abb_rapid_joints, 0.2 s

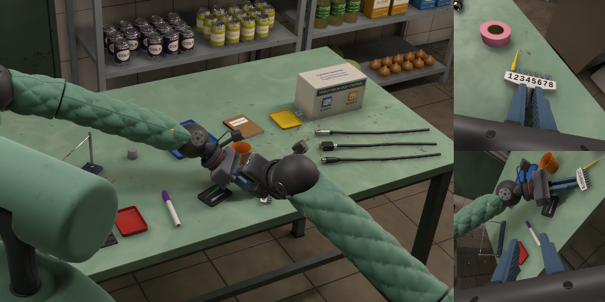R joints 69 52 -57 130 -109 56 68, 680 -65 210, 46 69 -55, 33 -72 -61, 30. L joints 100 34 -117 93 -39 20 -53, 882 -13 16, 23 -78 -59, -96 -28 0, 11. Torso joints 570. Camera -456 -527 1128, 75 34 -57, 44 -90 5
T_ROB_R: MoveAbsJ [68.9,52.0,-57.4,130.2,-108.7,56.5,68.3], vmax, fine, tool0;
T_ROB_R: g_MoveTo 30.0;
T_ROB_L: MoveAbsJ [99.5,33.5,-117.2,92.9,-39.1,20.3,-52.6], vmax, fine, tool0;
T_ROB_L: g_MoveTo 11.2;
Set_torso [569.8];

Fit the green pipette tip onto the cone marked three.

T_ROB_L: MoveAbsJ [99.5,33.5,-117.2,92.8,-39.0,20.4,-52.6], vmax, fine, tool0;
T_ROB_L: g_MoveTo 0.0;
